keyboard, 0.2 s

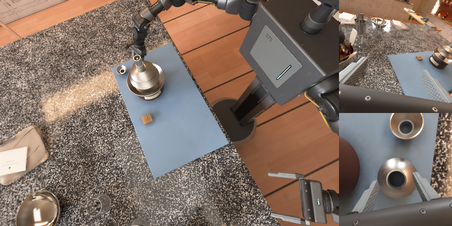R -300 962 719, -27 93 -26, -69 0 73, 69. L 290 626 -75, -92 38 10, 8 -7 99, 110. Camera 1031, -8 94 32, 100 8 0

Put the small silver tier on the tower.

R> a2 f12 s1
